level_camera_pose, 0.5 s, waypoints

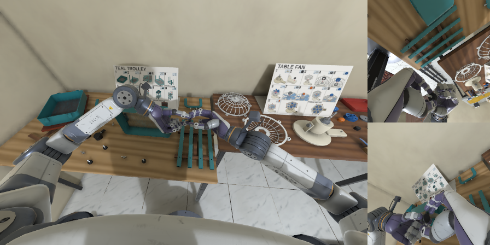R 32 344 311, -100 4 5, 6 14 99, 34, tips 15 22 124, 24 71 125, 6 71 125, -10 40 66, -22 39 59. L 13 347 311, 100 0 -8, 0 -100 9, 8, tips 14 -28 124, 16 -58 126, 6 -45 63, -11 -43 56, -22 -42 51. Base. Head 5 49. Camera 619, 0 76 65, 100 0 0
R508586328400504505506514599034t500500500i500500500m500500500r500500500l500500500 L503587328600500492500400509008t500500500i500500500m500500500r500500500l500500500 B500500500 E500500

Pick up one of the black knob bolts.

R508586328400504506506514599025t500504500i500494500m500494500l501500500 L503587328600500492500400509000t503489498i502510496r501500500l501501501
